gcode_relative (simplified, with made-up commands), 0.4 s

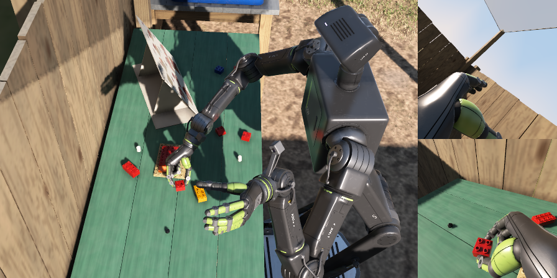R 510 -16 68, -11 60 -79, 99 16 -1, 15, tips 15 26 124, 15 67 125, 6 44 63, -10 41 57, -22 41 52. L 434 446 622, 98 9 16, 14 -92 -35, 96, tips 15 12 123, 21 -106 124, 4 -106 125, -13 -107 122, -28 -104 102. Base. Camera 457 1074 1512, -3 -67 -74, -100 3 2

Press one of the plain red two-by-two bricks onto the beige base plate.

T1 G91 G1 X-3.3 Y-28.7 Z16.7 A-0.3 B-0.2 C-16.0 S0.0
T1 M100 (little) -0.5 1.3 -1.1
T2 G91 G1 X-0.5 Y-0.4 Z0.3
